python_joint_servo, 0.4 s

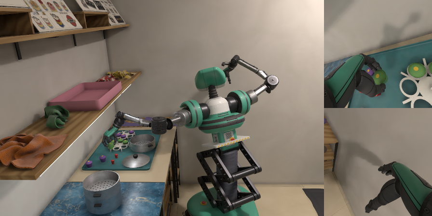R joints 46 110 19 117 111 -87 32, 418 -325 344, 1 0 -100, 100 0 1, 96, tips 15 -12 123, 21 106 124, 4 106 125, -13 107 122, -28 104 102. L joints 100 120 -81 98 60 -76 71, 300 740 87, 0 1 -100, -4 -100 -1, 37, tips 15 -20 124, 24 -72 126, 6 -72 125, -9 -41 58, -21 -41 52. Torso joints 105. Base. Camera -1439 1052 885, 88 -36 -31, -41 -91 -8
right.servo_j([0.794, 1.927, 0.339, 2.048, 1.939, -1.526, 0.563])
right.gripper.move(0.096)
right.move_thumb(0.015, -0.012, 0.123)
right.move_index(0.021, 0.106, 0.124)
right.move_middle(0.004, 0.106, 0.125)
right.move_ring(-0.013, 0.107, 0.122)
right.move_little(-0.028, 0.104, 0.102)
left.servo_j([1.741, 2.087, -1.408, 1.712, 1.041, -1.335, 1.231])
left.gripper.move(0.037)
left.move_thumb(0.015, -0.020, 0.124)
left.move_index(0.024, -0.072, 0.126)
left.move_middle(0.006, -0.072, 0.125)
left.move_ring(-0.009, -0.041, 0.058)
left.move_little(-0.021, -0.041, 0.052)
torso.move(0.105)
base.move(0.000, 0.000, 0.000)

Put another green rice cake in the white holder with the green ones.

right.servo_j([0.796, 1.926, 0.339, 2.049, 1.939, -1.527, 0.564])
left.servo_j([1.743, 1.994, -1.434, 1.792, 1.007, -1.396, 1.369])
left.gripper.move(0.022)
left.move_thumb(0.016, -0.035, 0.122)
left.move_index(0.023, -0.065, 0.124)
left.move_middle(0.006, -0.066, 0.123)
left.move_ring(-0.010, -0.043, 0.055)
left.move_little(-0.021, -0.042, 0.051)
base.move(0.000, 0.000, -0.001)
